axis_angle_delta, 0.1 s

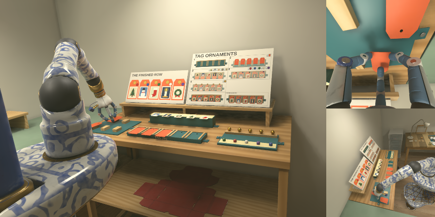R 627 325 889, 31 -7 -95, 62 77 15, 41, tips 0 -30 146, 24 16 146, -22 13 145. Base. Camera -402 -580 1248, 85 46 -24, 46 -89 -9

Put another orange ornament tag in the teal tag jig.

position: 0.0 0.0 0.0; gripper: 2.2; thumb: 0.0 0.6 -0.1; index: -0.6 -0.5 -0.2; middle: 0.4 -0.3 -0.1
base: 0.0 0.0 0.0
